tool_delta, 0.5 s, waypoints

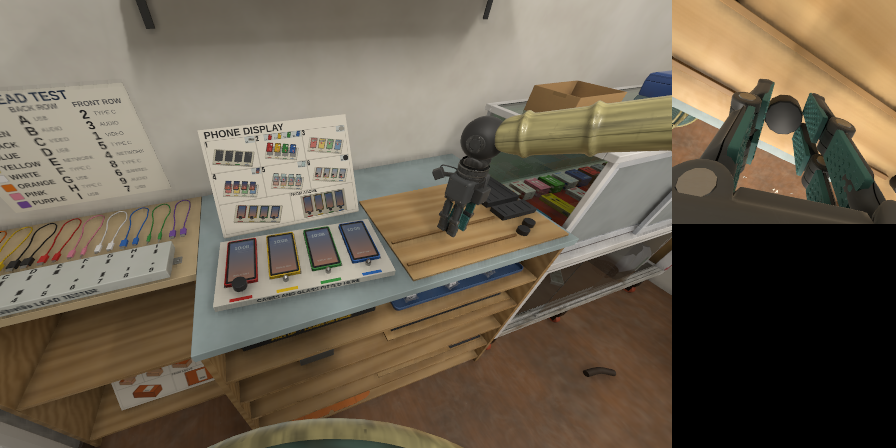R 306 456 539, 1 100 0, 83 -1 56, 30. Base. Camera 1391, 0 65 76, 100 0 0

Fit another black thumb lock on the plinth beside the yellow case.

R559303498500500481496 B500500500
